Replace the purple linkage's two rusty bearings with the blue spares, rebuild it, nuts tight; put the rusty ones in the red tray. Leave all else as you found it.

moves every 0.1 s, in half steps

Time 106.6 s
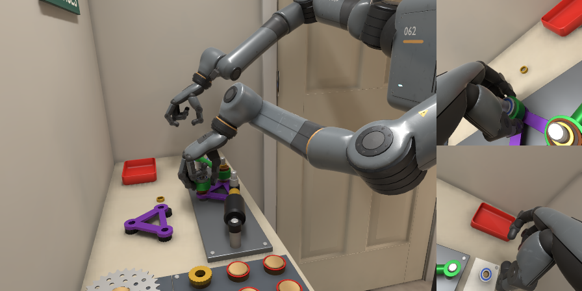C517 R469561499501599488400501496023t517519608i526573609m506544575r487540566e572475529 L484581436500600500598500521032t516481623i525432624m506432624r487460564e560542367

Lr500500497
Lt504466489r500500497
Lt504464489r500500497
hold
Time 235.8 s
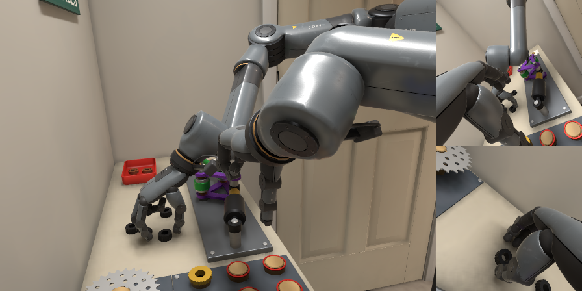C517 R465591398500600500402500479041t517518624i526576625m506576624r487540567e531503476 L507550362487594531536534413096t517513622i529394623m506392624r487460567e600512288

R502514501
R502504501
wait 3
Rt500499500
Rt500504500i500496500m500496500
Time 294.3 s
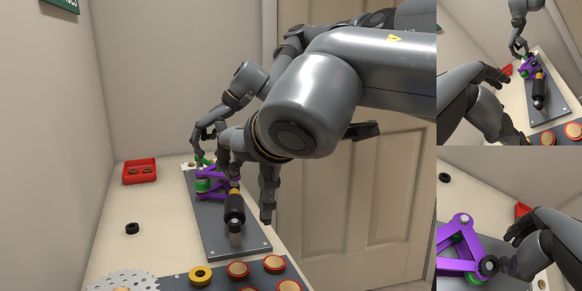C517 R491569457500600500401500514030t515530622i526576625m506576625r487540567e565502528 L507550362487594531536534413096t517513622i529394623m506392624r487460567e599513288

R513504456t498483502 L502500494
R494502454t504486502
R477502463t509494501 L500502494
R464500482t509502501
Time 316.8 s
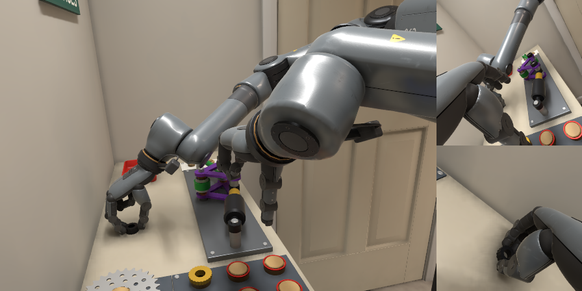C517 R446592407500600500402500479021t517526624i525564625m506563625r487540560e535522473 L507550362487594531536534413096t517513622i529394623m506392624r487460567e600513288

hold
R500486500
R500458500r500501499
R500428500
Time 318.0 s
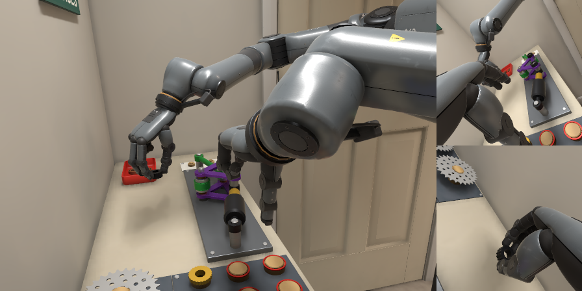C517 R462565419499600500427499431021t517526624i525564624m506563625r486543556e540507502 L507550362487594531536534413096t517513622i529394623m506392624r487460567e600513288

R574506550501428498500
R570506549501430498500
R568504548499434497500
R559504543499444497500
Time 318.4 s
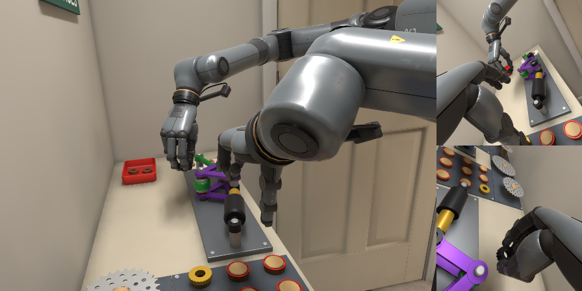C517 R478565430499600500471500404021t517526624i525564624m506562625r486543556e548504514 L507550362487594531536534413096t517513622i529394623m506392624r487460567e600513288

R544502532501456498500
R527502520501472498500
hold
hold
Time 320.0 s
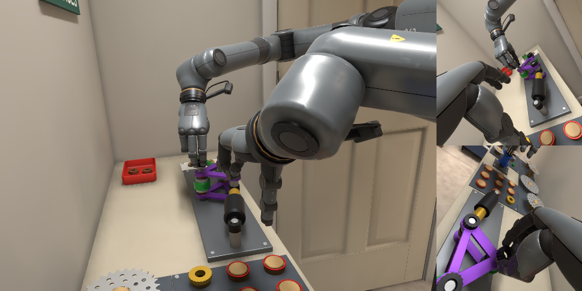C517 R484566435500600500494500400021t517526624i525564624m506562625r486543556e550504516 L507550362487594531536534413096t517513622i529394623m506392624r487460567e600513288

R499508502503500499500
R499510502505500497500
R500508500
R501508498
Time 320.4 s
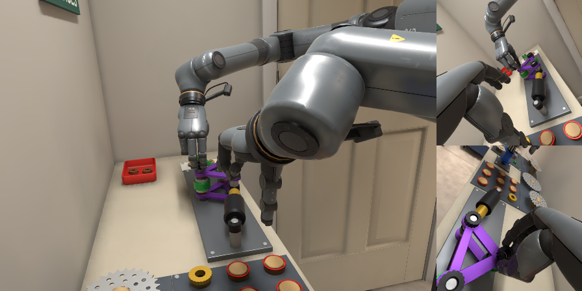C517 R484568435501600502494502400021t517526624i525564624m506562625r486543556e549505515 L507550362487594531536534413096t517513622i529394623m506392624r487460567e600513288

R500510500
hold
hold
hold
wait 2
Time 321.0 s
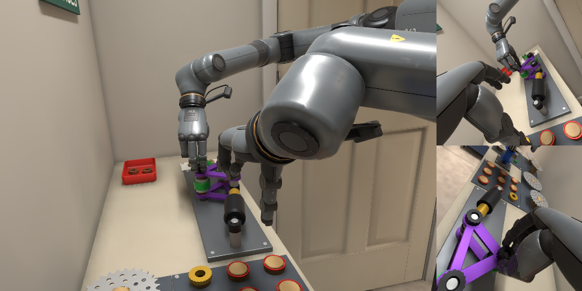C517 R484569435501600502494502400021t517526624i525564624m506562624r486543556e549506515 L507550362487594531536534413096t517513622i529394623m506392624r487460567e600513288

hold
R500502500t500516496i500495499m500491496
R500504500500506500500
R499506502502538501500e515486518
R499508502503570499500
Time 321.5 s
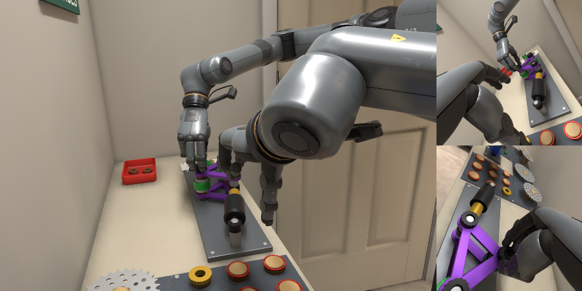C517 R484569435501600503475503403021t517526624i525564624m506562624r486543556e551504516 L507550362487594531536534413096t517513622i529394623m506392624r487460567e600513288

R499508502501580498500
R499508502498580499500e528512524
R499508502498582499500e522532516
R499508502500586500500
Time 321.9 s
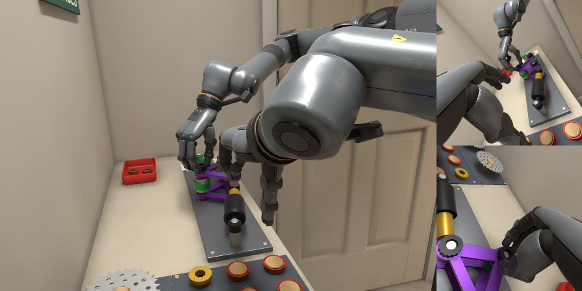C517 R484569435503600501424503436021t516526623i525564624m506562624r486543556e556505521 L507550362487594531536534413096t517513622i529394623m506392624r487460567e600513288

R499508502500588500500
R501508503500588500500
R501508503500586500500
R501508503500584500500
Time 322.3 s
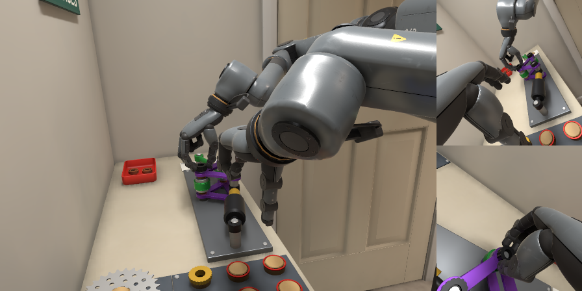C517 R484569435502600499400502495021t516526623i525564624m506562624r486543556e554514518 L507550362487594531536534413096t517513622i529394623m506392624r487460567e600513288

R501508503500558500500
R502508501502524501500
Rt503516496m500490496
R501508503501502498500
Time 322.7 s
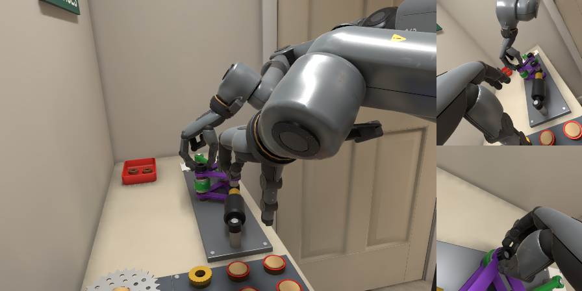C517 R484569435501600499401501513021t516526623i525564624m506562624r486543556e551517514 L507550362487594531536534413096t517513622i529394623m506392624r487460567e600513288

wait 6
R500500500500500500500
hold
hold
hold
Rt501511497i500497499m500493497
Rt500503500i500499500m500498500
Rt500499500i500501500m500501500
Rt500499500i500501500m500501500
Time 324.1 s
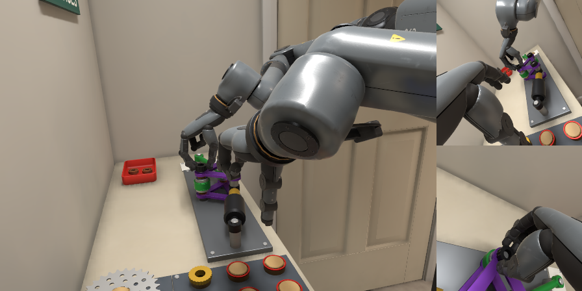C517 R484569435501600499401502514024t517524624i525565624m506563624r486543556e551517514 L507550362487594531536534413096t517513622i529394623m506392624r487460567e600513288

Rt500499500i500502500m500502500
Rt500498500i500503500m500502500
Rt500494500i501506500m500509500r500499502
Rt500492500i501509500m500511500r500499505
Rt500495500r500499505
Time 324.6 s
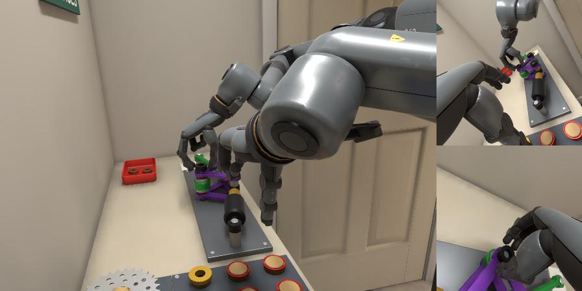C517 R484569435502600499401502514036t517519624i526572624m506572624r487542559e551517514 L507550362487594531536534413096t517513622i529394623m506392624r487460567e600513288

Rt500499500r500499505
Rr500499505
Rr500499504
Rr500499503
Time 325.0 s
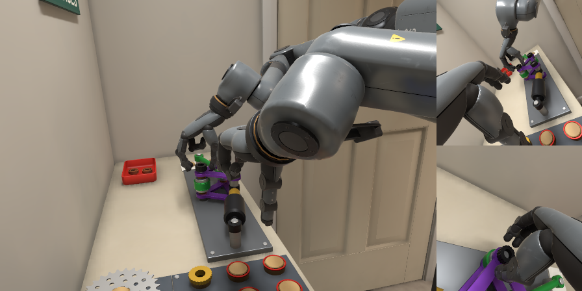C517 R484569435502600499401502514042t517518624i526576624m506576624r487541565e551517514 L507550362487594531536534413096t517513622i529394623m506392624r487460567e600513288

R500504500
R498506499502500501500
R489504503501500503500
R478500501501500503500
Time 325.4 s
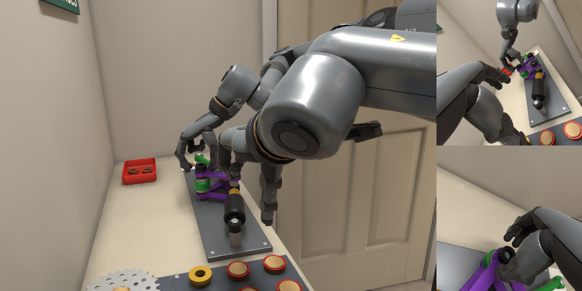C517 R483570436501600500401501514042t517518624i526576624m506576624r487540566e551518513 L507550362487594531536534413096t517513622i529394623m506392624r487460567e600513288

R475498487
R472498478
R465500484
R463500503t502509499
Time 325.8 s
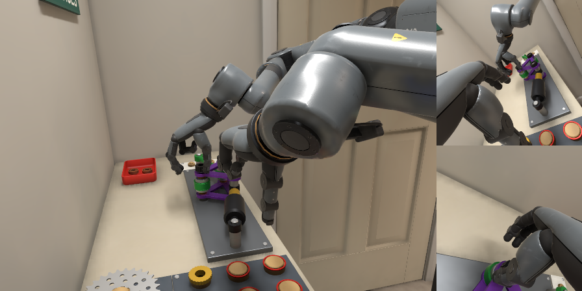C517 R478570432501600500401501514049t517510624i526576624m506576624r487540566e548519509 L507550362487594531536534413096t517513622i529394623m506392624r487460567e600513288

R471500524t500511499
R483500539t498511499
R502500545t495508499
R519500544t492502499 L501498504
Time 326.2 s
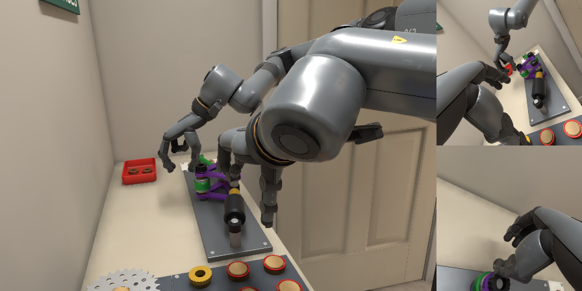C517 R473570437500600500401500514032t522527622i526576624m506576624r487540566e549518511 L507550361487594531536534413096t517513622i529394623m506392624r487460567e600513288

R534504526t492495500 L503498505
R537504502t493490501e513494517
R528502478t497488502
R515502463t499489502 L500500494
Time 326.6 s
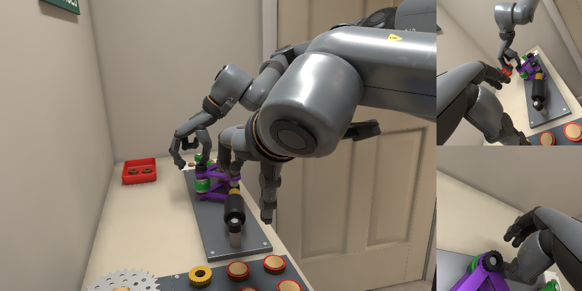C517 R480570440500600500401500514037t511522622i526576624m506576624r487540566e552517514 L507550363487594531536534413096t517513622i529394623m506392624r487460567e599513288

R498500455t503491501
R482500458t507496501
R470500475t509503501 L499502496
R465500497t508509501 L499502497
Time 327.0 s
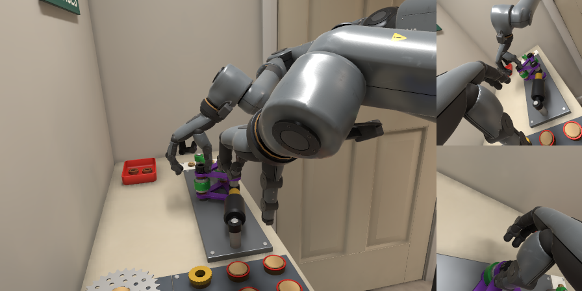C517 R477570432501600500401501514053t514506624i526576624m506576624r487540566e548519509 L507550361487594531536534413096t517513622i529394623m506392624r487460567e600513288

R472498522t505512500
R484498541t502512499 L498498506
R501500547t498510499 L500498506
R518502546t495505499 L500498506
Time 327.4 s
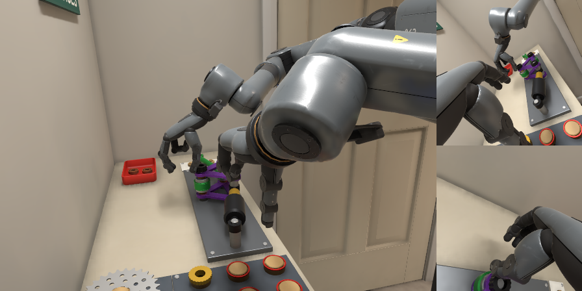C517 R473570436500600500401500514035t527524623i526576624m506576624r487540566e549518511 L507550361487594531536534413096t517513622i529394623m506392624r487460567e600513288

R532504530t493498501e523488531
R540504507t490490502e513492517 L503498505
R534506480t491485502
R520506458t494482502 L502500494
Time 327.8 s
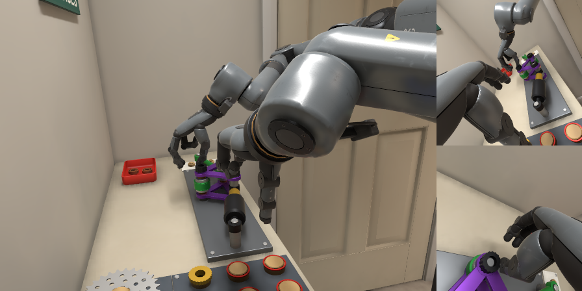C517 R479570440500600500401500515033t514527622i526576624m506576624r487540566e552517515 L507550363487594531536534413096t517513622i529394623m506392624r487460567e599513288

R499502451t499485501
R484502454t505491501 L501502492
R470500475t508500501
R465500499t508507501
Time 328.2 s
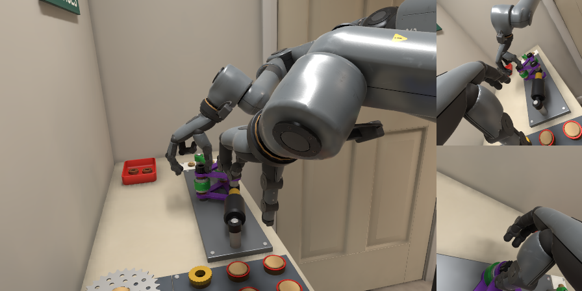C517 R477570432501600500401501514054t513505623i526576624m506576624r487540566e548519509 L507550361487594531536534413096t517513622i529394623m506392624r487460567e600513288

R472500522499500502500t505511501
R485500539t502514500 L498498506
R501500547t498514500
R515502549t495511499 L498500506
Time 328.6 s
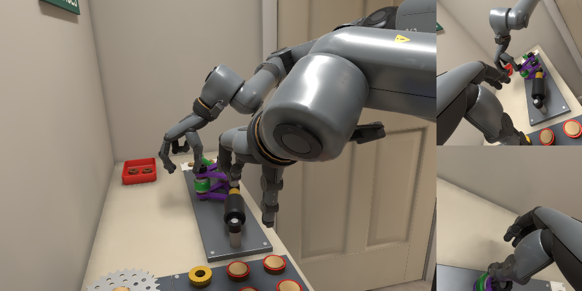C517 R474570435500600499401500513041t529519624i526576624m506576624r487540566e549518510 L507550361487594532536534413096t517513622i529394623m506392624r487460567e600513288

R529504539t490503500e523488531 L499500508
R539506515t489493501e515490520
R537506485501498498500t488486502
R523506461t491482502 L504498495
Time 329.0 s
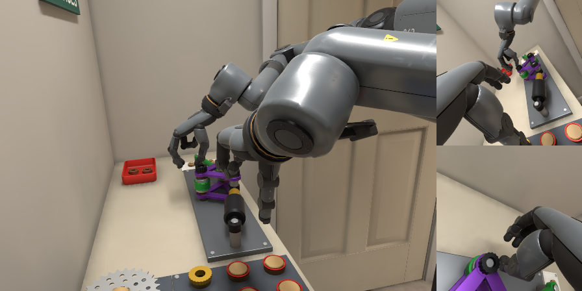C517 R479570441500600500401500515029t515530622i526576624m506576624r487540566e552517515 L507550363487594531536534413096t517513622i529394623m506392624r487460567e599513288

R500504449t496482501 L501500490
R482502452500498500500t503487501 L501502490
R470500471t507497501
R465500497t510506501
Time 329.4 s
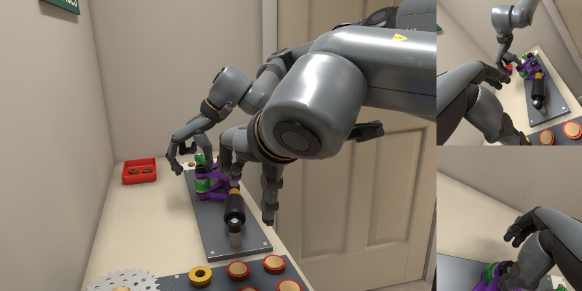C517 R477571432500600500401500513056t510503623i526576624m506576624r487540566e548519509 L508550361487594531536534413096t517513622i529394623m506392624r487460567e600513288

R472500522t508512501
R482500540t505516500 L496500505
R499500548t500517500 L497500508
R513502549t496515499 L497500508
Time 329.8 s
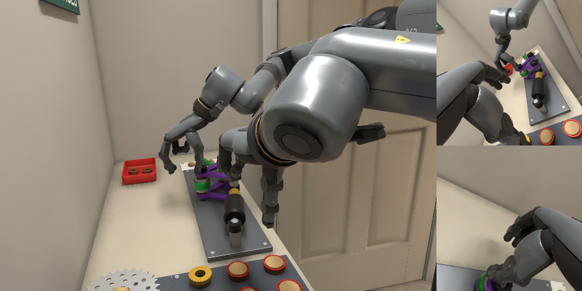C517 R474570435500600499401500513044t529515624i526576624m506576624r487540566e549518510 L507550360487594532536534413096t517513622i529394623m506392624r487460567e600513288

R527504539t490509499 L499498508
R536504525t486499500e518490523 L501496509
R535508501t485490502e504496506 L504496508
R525512477t485481504
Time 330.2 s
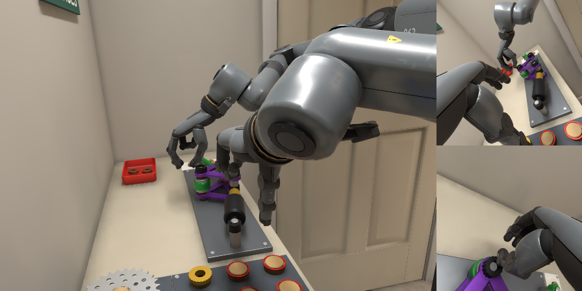C517 R478569439499600499401499515018t525541618i526576624m506576624r487540566e551517514 L507550362487594531536534413096t517513622i529394623m506392624r487460567e599513288

R508510463t483472505 L503500497
R496510461t486466506 L504498493
R487510475t491462505
R485510489t498461503 L504498495
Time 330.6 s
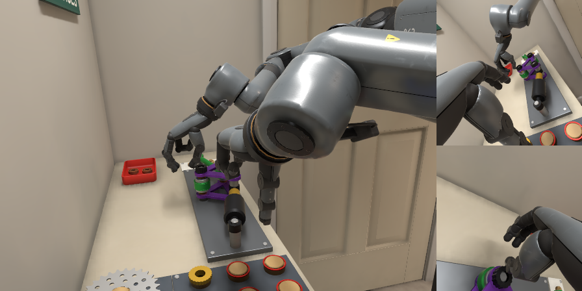C517 R475569434499600500401499515026t507533620i526576624m506576624r487540566e548518509 L507550362487594531536534413096t517513622i529394623m506392624r487460567e599513288

R489512507t503462502
R497512520t506466500
R507514517t505470499
R512514508t505472498
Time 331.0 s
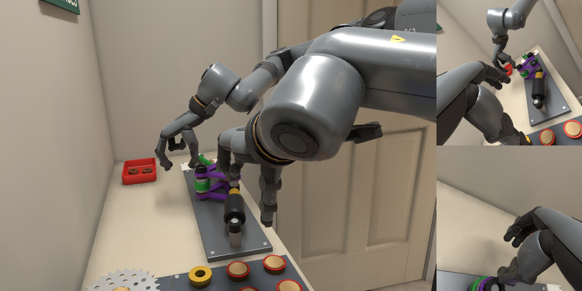C517 R471569436499600500401499514043t513517623i526576624m506576624r487540566e548518509 L507550361487594531536534413096t517513622i529394623m506392624r487460567e600513288

R515514505t504474498 L501498504
Rt504475498
Rt503477498
R516516495t502479498
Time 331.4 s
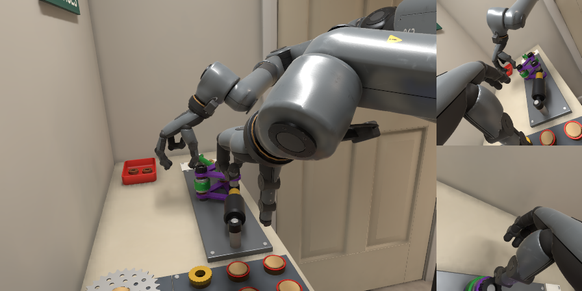C517 R471569438500600500401500514044t517515623i526576624m506576624r487540566e548517510 L507550362487594531536534413096t517513622i529394623m506392624r487460567e600513288

Rt502481498
R521516501t501482498
R527516513t501483499 L503500499
R536516518t500484499
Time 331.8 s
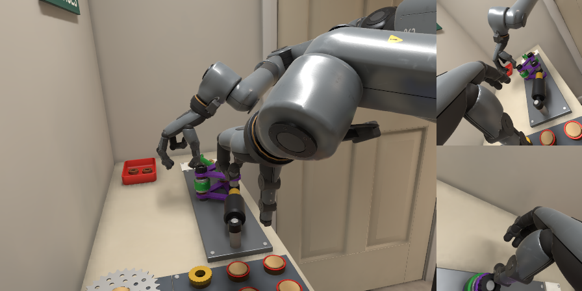C517 R472569439500600500401500514040t521519622i526576624m506576624r487540566e549517512 L507551362487594531536534413096t517513622i529394623m506392624r487460567e600513288

R547514511t497484499e520496523
R549514497t494482500
R547514480t492477501 L505496504
R546512471t490473503
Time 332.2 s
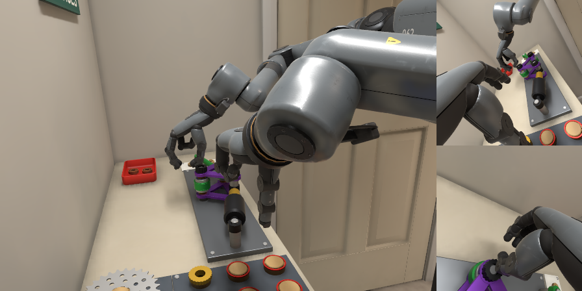C517 R477569439499600500401499515023t523536616i526576624m506576624r487540566e551517514 L506551362487594531536534413096t517513622i529394623m506392624r487460567e600513288

R546508475
R545506479t494466506 L508496496
hold
R537504485t496461508
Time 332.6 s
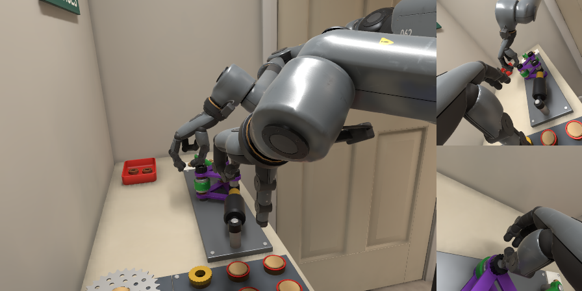C517 R479570437499600500401499516014t518545613i526576624m506576624r487540566e551518513 L505551362488594531536534413096t517513622i529394623m506392624r487460567e600513288

Rt497460508
Rt498459508 L511494497
Rt499458508
Rt500457508
hold
Rt501456509
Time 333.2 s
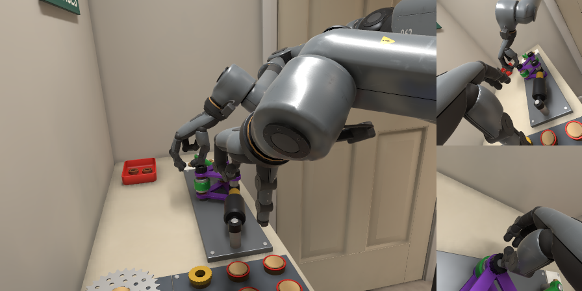C517 R480570437499600500401499516014t520545613i526576624m506576624r487540566e551518513 L506551362488594531536534413096t517513622i529394623m506392624r487460567e600513288

Rt501456509
hold
Rt501455508
Rt501455508
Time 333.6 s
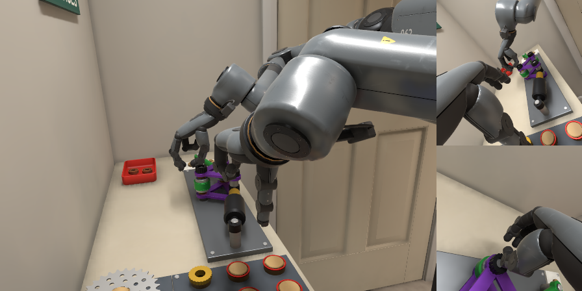C517 R480570437498600500401498516014t521545614i526576624m506576624r487540566e551518513 L506551362488594531536534413096t517513622i529394623m506392624r487460567e600513288

Rt502454508
hold
hold
Rt498468503
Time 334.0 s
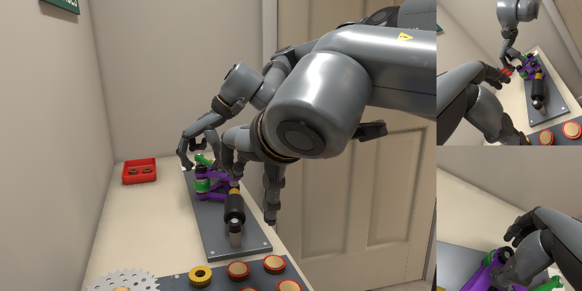C517 R485570435500600500401500513054t523506622i526576624m506576624r487540566e551518513 L508550361487594531536534413096t517513622i529394623m506392624r487460567e600513288

Rt496498501
R494504504t495513501 L492502504
Rt496515501 L499500502
Rt497514501
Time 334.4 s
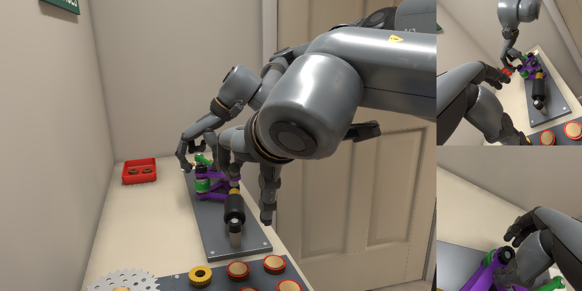C517 R484570435500600500401500513046t518514623i526576624m506576624r487540566e551518513 L507550362487594531536534413096t517513622i529394623m506392624r487460567e600513288

Rt498510500
R498502499 L500500500
R498502499
Rt500502500
hold
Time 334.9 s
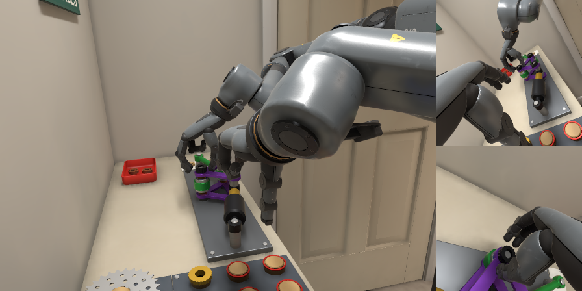C517 R484570435500600500401500514039t516520623i526576624m506576624r487540566e551518513 L507550362487594531536534413096t517513622i529394623m506392624r487460567e600513288

Rt501501500
Rt501500500
Rt501499500
hold
Rt501498500
Rt501498501
Rt501498501
Rt501497501
hold
hold
Rt500497500
hold
Rt500497500
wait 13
Rt500498499
hold
